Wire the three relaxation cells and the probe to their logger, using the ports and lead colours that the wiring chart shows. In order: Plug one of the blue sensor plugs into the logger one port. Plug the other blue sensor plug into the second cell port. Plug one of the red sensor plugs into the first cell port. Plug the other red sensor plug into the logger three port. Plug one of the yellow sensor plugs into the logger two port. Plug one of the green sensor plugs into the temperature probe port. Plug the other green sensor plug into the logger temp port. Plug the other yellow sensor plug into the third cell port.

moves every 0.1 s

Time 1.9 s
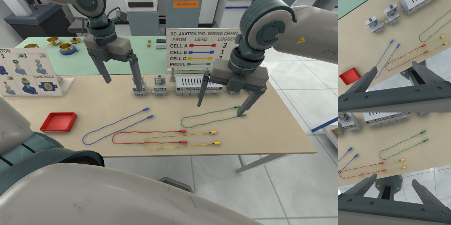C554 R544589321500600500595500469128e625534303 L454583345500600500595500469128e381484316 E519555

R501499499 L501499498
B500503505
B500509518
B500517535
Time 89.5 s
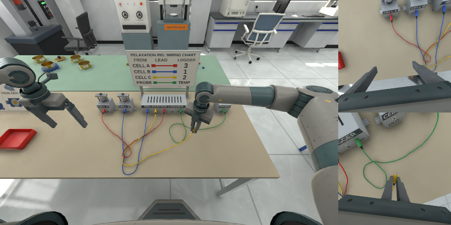C548 R536645352500600498587499451012e615569328 L387614332500600500600500502128e346509267 E500549

R554500570501460500500e515482494
R550502567501462500500
R542506561501468500500
R533511553502475500500
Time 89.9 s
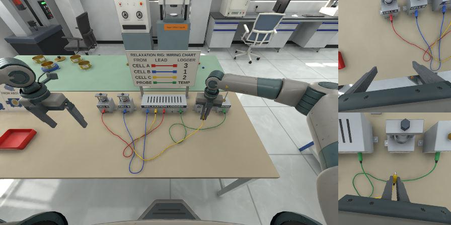C548 R551647375499600498600500491012e619564326 L387614332500600500600500502128e346510267 E500549

R522516541502484499500
R512518530502490499500
R505516519
R502511512
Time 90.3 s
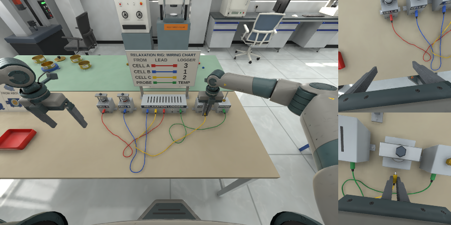C548 R555652385500600499600500502012e616566328 L387614332500600500600500502128e346509267 E500549

R501506506
R500502502500500500500
hold
hold
hold
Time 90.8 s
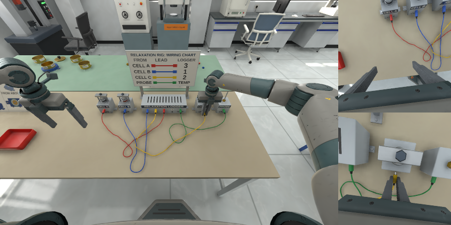C548 R555654386500600499600500502012e615567328 L387614332500600500600500502128e346509267 E500549

hold
R500500500
R499500502
R499500503
R499499503
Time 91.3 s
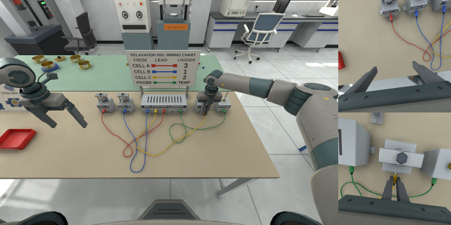C548 R555654387500600499600500502012e614567329 L387614332500600500600500502128e346509267 E500549

R500499504
R500499505
R500499506
R500499506
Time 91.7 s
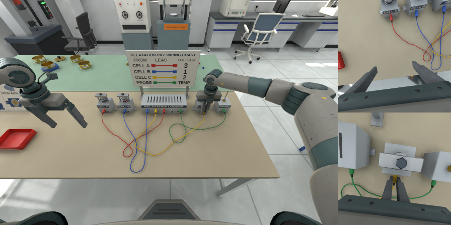C548 R554654389500600499600500502012e612567330 L387614332500600500600500502128e346509267 E500549

R501499507
R501499507
R501499508
R501499509
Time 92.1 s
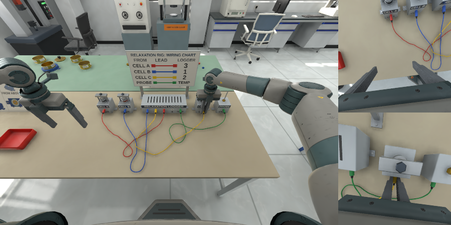C548 R554654391500600498600500502012e611567331 L387614332500600500600500502128e346510267 E500549

R501500511
R501500512
R501500512
R501500513
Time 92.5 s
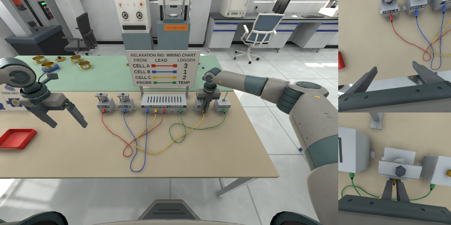C548 R554654393501600497600500502012e609568332 L387614333500600500600500502128e346510268 E500549

R501500500501500500500
R501500500502500500500
hold
hold
